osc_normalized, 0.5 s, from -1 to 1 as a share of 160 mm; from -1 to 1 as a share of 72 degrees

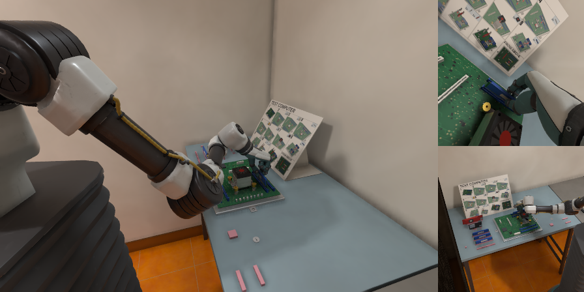R 420 -562 69, -2 -7 -100, 35 -94 6, 1, tips 14 39 124, 23 56 125, 5 54 125, -10 43 56, -22 42 51. Base. Camera -283 -444 510, 91 5 -41, 3 -100 -6

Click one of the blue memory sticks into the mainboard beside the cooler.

[0.002, 0.003, -0.071, 0.000, 0.000, 0.000, 1.00, -0.015, -0.001, -0.002, 0.000, 0.000, 0.000, 0.000, 0.000, 0.000, 0.000, 0.000, 0.000, 0.000, 0.000, 0.000, 0.000, 0.000, 0.000]
